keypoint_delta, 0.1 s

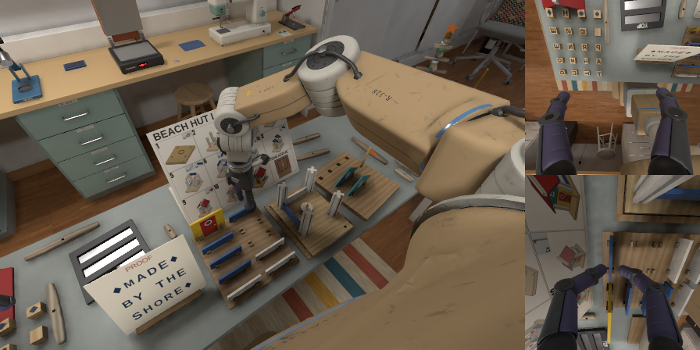R -53 595 430, 1 100 -1, 55 -1 -83, 16, tips 0 -17 146, 0 15 146. L -378 334 43, 0 100 0, 79 0 62, 126, tips 0 75 146, 0 -74 147. Base. Head -38 48. Camera 678, 0 75 67, 100 0 0

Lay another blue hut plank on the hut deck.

R496517498495499506500500499t500501500i500500500 L500500500 B500500500
